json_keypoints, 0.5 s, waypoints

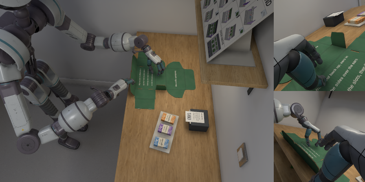R 578 36 973, 12 52 -85, 57 66 48, 105, tips 21 -3 154, 30 123 155, 6 122 155. L 733 297 890, 19 -26 -95, -93 25 -26, 35, tips 21 -31 153, 30 -86 155, 6 -87 154. Base. Camera 916 -831 2220, -16 56 -81, 96 28 0
{"right": {"points": [564.6, -26.2, 1074.7, 542.8, -5.7, 942.7, 614.1, 77.5, 1003.1], "thumb": [21.2, -3.3, 153.9], "index": [30.0, 122.7, 154.9], "middle": [6.2, 121.8, 154.7]}, "left": {"points": [709.9, 328.5, 1003.7, 707.2, 304.0, 883.1, 758.4, 290.1, 897.2], "thumb": [20.9, -31.0, 152.9], "index": [29.9, -86.1, 154.5], "middle": [6.1, -86.5, 154.4]}, "base": [0.0, 0.0, 0.000]}

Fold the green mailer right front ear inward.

{"right": {"points": [542.4, -55.3, 1039.8, 522.7, 10.9, 932.3, 591.3, 44.1, 976.2], "thumb": [21.2, 15.4, 153.7], "index": [29.9, 102.8, 154.9], "middle": [6.2, 100.2, 154.7]}, "left": {"points": [707.6, 327.7, 989.5, 693.7, 305.3, 866.0, 767.0, 285.6, 886.4], "thumb": [20.4, -6.9, 154.6], "index": [29.9, -85.8, 154.7], "middle": [6.1, -85.9, 154.4]}}
